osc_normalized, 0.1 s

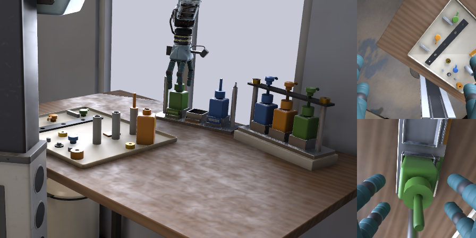R 581 -344 123, -1 1 -100, -96 28 1, 67, tips 19 -41 131, 19 42 131, -19 41 131, -19 -40 131. L 472 145 453, 0 0 -100, 0 -100 0, 112, tips 19 66 131, 19 -66 131, -19 -66 131, -19 66 131. Base. Camera -1075 -464 478, 96 7 -28, 9 -99 6

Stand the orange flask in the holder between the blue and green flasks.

[0.001, 0.001, 0.007, 0.000, 0.000, 0.000, -0.20, 0.000, 0.000, 0.000, 0.000, 0.000, 0.000, 0.000, 0.000, 0.000, 0.000, 0.000, 0.000, 0.000, 0.000, 0.000, 0.000, 0.000, 0.000, -1.00, 0.000, 0.000, 0.000, 0.000, 0.000, 0.000, 0.000, 0.000, 0.000, 0.000, 0.000, 0.000, 0.000, 0.000, 0.000]
